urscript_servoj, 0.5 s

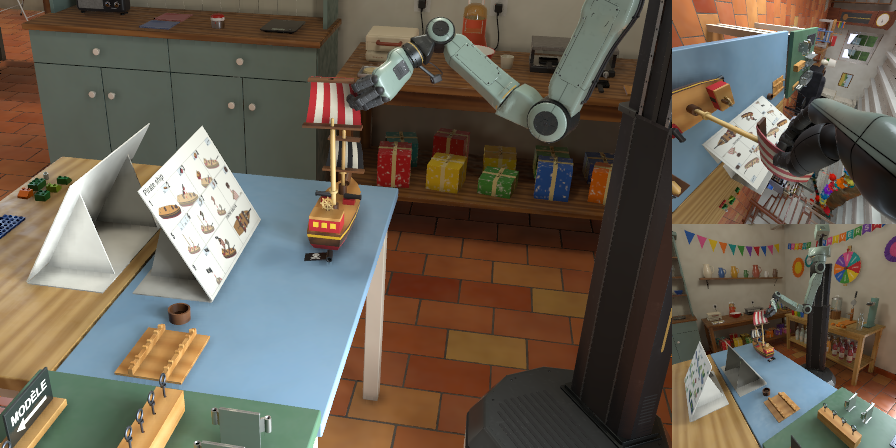R joints 55 11 111 48 -83 -127, 535 -369 366, 67 -56 -49, 54 82 -19, 0, tips 21 46 149, 27 63 146, 8 61 143, -13 48 80. Torso joints 809. Base. Camera 1214 1350 963, -31 -84 -45, -94 34 1
servoj([0.9540, 0.1848, 1.9416, 0.8291, -1.4443, -2.2155])
rq_move(255)
set_thumb([0.021, 0.046, 0.149])
set_index([0.027, 0.063, 0.146])
set_middle([0.008, 0.061, 0.143])
set_ring([-0.013, 0.048, 0.080])
set_torso([0.809])
set_base([0.000, 0.000, 0.0000])

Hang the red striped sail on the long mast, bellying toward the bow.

servoj([0.9486, 0.1714, 1.9281, 0.8166, -1.4186, -2.2316])
set_thumb([0.022, 0.073, 0.138])
set_index([0.026, 0.052, 0.141])
set_middle([0.007, 0.053, 0.138])
set_ring([-0.013, 0.048, 0.079])
